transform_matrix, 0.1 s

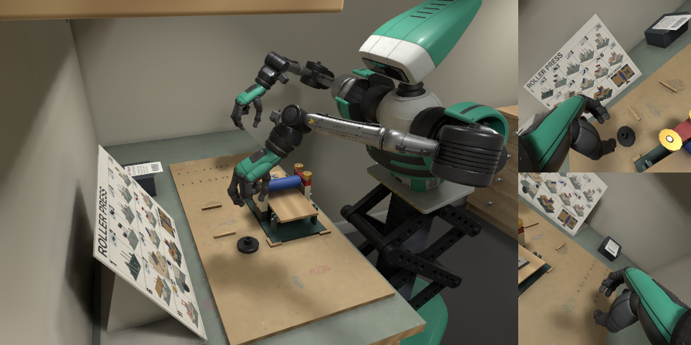R 456 -309 985, 0 0 -100, 100 -1 0, 32, tips 15 24 124, 24 71 125, 6 71 125, -10 41 66, -21 39 59. L 588 82 953, 0 0 -100, -100 8 0, 36, tips 15 -22 125, 24 -72 125, 7 -72 125, -10 -41 66, -21 -39 60. Base. Camera 831 767 1415, -32 -82 -47, -93 36 1
right matrix: 0.006 1.000 -0.004 0.456 1.000 -0.006 -0.002 -0.309 -0.002 -0.004 -1.000 0.985; gripper: 0.032; thumb: 0.015 0.024 0.124; index: 0.024 0.071 0.125; middle: 0.006 0.071 0.125; ring: -0.010 0.041 0.066; little: -0.021 0.039 0.059
left matrix: -0.081 -0.997 -0.005 0.588 -0.997 0.081 -0.002 0.082 0.002 0.004 -1.000 0.953; gripper: 0.036; thumb: 0.015 -0.022 0.125; index: 0.024 -0.072 0.125; middle: 0.007 -0.072 0.125; ring: -0.010 -0.041 0.066; little: -0.021 -0.039 0.060
base: 0.000 0.000 0.000

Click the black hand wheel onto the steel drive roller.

right matrix: 0.006 1.000 -0.004 0.456 1.000 -0.006 -0.002 -0.309 -0.002 -0.004 -1.000 0.986; thumb: 0.015 0.023 0.124; little: -0.021 0.039 0.060
left matrix: -0.011 -1.000 0.001 0.598 -1.000 0.011 0.004 0.090 -0.004 -0.001 -1.000 0.895; thumb: 0.015 -0.021 0.124; ring: -0.010 -0.041 0.067
